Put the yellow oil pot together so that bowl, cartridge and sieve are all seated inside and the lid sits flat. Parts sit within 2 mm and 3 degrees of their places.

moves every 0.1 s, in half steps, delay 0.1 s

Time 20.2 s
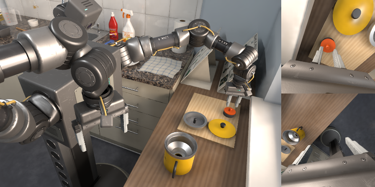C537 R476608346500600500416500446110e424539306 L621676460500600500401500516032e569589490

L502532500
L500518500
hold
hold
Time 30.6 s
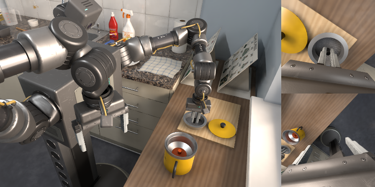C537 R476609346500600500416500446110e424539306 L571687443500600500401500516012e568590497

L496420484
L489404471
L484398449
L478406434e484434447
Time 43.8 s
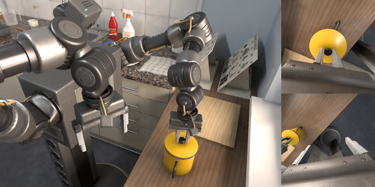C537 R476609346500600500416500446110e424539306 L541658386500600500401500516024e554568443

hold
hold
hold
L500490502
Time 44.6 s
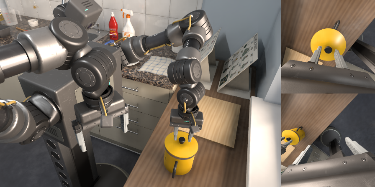C537 R477609346500600500416500446110e424539306 L542653386500600500401500516042e553565445

L480420553
L478432559
L480446555
L484466540
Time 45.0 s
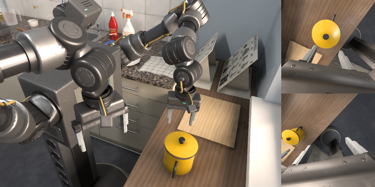C537 R476609346500600500416500446110e424539306 L538639395500600500401500516070e550555455

L492482521
hold
L500498500
L500500500
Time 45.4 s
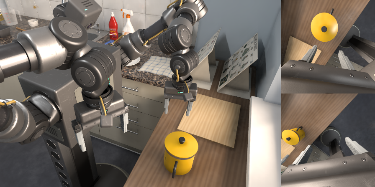C537 R476609346500600500416500446110e424539306 L536634400500600500401500516070e549553460

hold
hold
hold
hold
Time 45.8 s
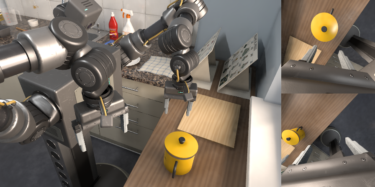C537 R476609346500600500416500446110e424539306 L536634400500600500401500516070e549553460

hold
hold
hold
hold
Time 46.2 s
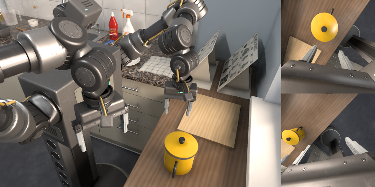C537 R476609346500600500416500446110e424539306 L536634400500600500401500516070e549553460

done
